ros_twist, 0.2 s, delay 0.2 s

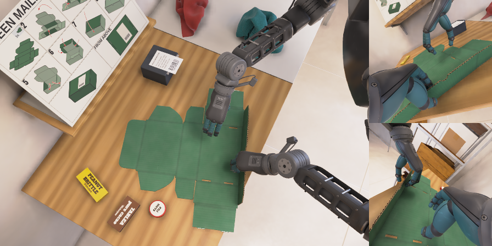R 360 67 98, 4 5 -100, 20 98 6, 55, tips 15 13 125, 21 83 126, 4 83 125, -12 84 122. L 249 183 58, 6 -8 -100, -100 7 -6, 20, tips 15 -28 124, 21 -62 126, 4 -63 126, -12 -64 122. Base. Camera 346 551 1138, 11 -41 -91, -98 -18 -4

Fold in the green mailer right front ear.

right_twist: {linear: {x: -0.090, y: -0.071, z: 0.017}, angular: {x: 0.41, y: -0.21, z: -0.48}}
right_gripper: {position: 0.040}
right_thumb: {thumb_x: -0.002, thumb_y: -0.014, thumb_z: 0.004}
right_index: {index_x: 0.000, index_y: 0.000, index_z: 0.000}
right_middle: {middle_x: 0.000, middle_y: -0.010, middle_z: 0.003}
right_ring: {ring_x: 0.000, ring_y: -0.008, ring_z: 0.000}
left_twist: {linear: {x: 0.000, y: 0.000, z: 0.000}, angular: {x: 0.00, y: 0.00, z: 0.00}}
left_gripper: {position: 0.004}
left_thumb: {thumb_x: 0.000, thumb_y: -0.022, thumb_z: 0.000}
left_index: {index_x: 0.000, index_y: 0.020, index_z: 0.001}
left_middle: {middle_x: 0.000, middle_y: 0.018, middle_z: 0.000}
left_ring: {ring_x: 0.000, ring_y: 0.015, ring_z: 0.000}
cmd_vel: {linear: {x: 0.000, y: 0.000}, angular: {z: 0.00}}
